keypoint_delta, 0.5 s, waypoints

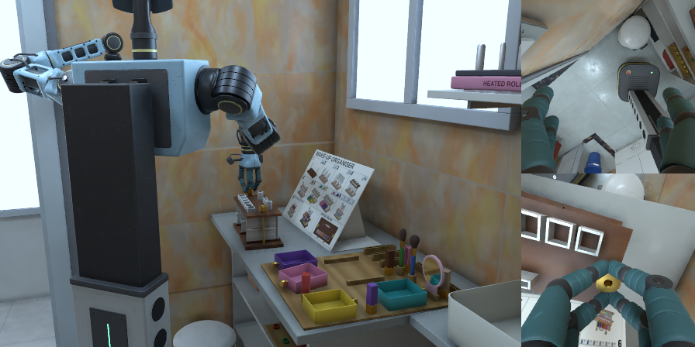R -44 418 1653, 0 100 0, -49 0 87, 0, tips 19 -5 131, 19 6 131, -19 4 130, -19 -2 129. L -497 117 1589, 0 100 0, 93 0 -36, 112, tips 19 66 131, 19 -66 131, -19 -66 131, -19 66 131. Base. Camera 568, 0 21 98, 100 1 0

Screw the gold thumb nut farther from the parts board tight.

R499499500523499503480499495t500490500i500509500m500513501r500486502 L500500499501500501501499501
